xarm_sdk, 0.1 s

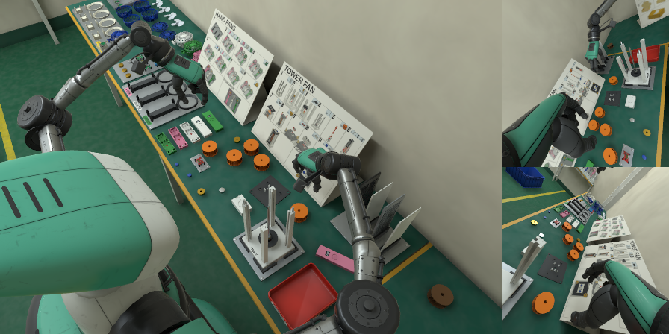R 582 19 184, 12 2 -99, 21 98 5, 65, tips 15 7 124, 23 87 125, 6 88 125, -10 40 66, -21 39 59. L 453 357 335, 0 0 -100, -67 75 0, 21, tips 15 -22 124, 15 -73 125, 6 -43 74, -9 -40 65, -21 -39 59. Base. Camera 102 -333 985, 38 48 -79, 76 -65 -4
right.set_servo_cartesian([581.9, 18.8, 183.9, 177.2, 6.6, 167.5])
right.set_gripper_position(580)
right.move_thumb(14.7, 6.8, 124.5)
right.move_index(23.5, 87.0, 125.1)
right.move_middle(6.3, 87.6, 125.5)
right.move_ring(-9.8, 39.8, 65.6)
right.move_little(-21.3, 38.9, 59.2)
left.set_servo_cartesian([453.4, 357.4, 334.9, -179.9, 0.1, -138.2])
left.set_gripper_position(185)
left.move_thumb(15.3, -22.1, 124.1)
left.move_index(15.2, -72.5, 125.2)
left.move_middle(6.5, -43.3, 74.0)
left.move_ring(-9.5, -40.3, 65.4)
left.move_little(-21.2, -39.4, 59.1)
base.move(0.0, 0.0, 0.0)

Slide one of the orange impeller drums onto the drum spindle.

right.set_servo_cartesian([577.0, 18.6, 160.6, 177.7, 6.8, 177.1])
right.move_thumb(14.9, 6.5, 124.5)
right.move_index(23.5, 86.9, 125.3)
right.move_middle(6.4, 87.7, 125.5)
right.move_ring(-9.8, 39.8, 65.1)
right.move_little(-21.0, 38.9, 59.3)
left.set_servo_cartesian([453.2, 357.4, 334.5, -179.9, 0.1, -138.2])
left.set_gripper_position(184)
left.move_index(15.1, -72.2, 125.1)
left.move_middle(5.7, -43.6, 74.3)
left.move_ring(-9.5, -40.3, 65.5)
left.move_little(-20.9, -39.4, 58.4)
base.move(0.0, -0.1, 0.0)
